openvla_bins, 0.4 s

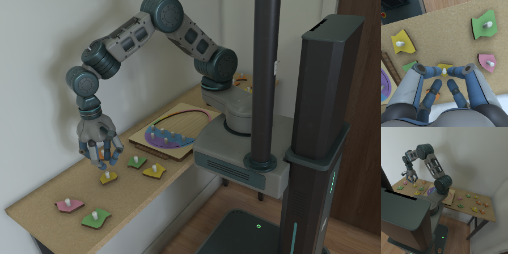R -262 102 965, 9 85 52, -99 4 10, 24, tips 0 -22 158, 21 0 157, 0 22 157, -22 0 157. Base. Camera 1454, -8 -85 -52

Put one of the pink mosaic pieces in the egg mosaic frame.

73 166 83 121 47 79 39 128 128 128 128 128 128 128 128 128 128 128 128 128 128 128
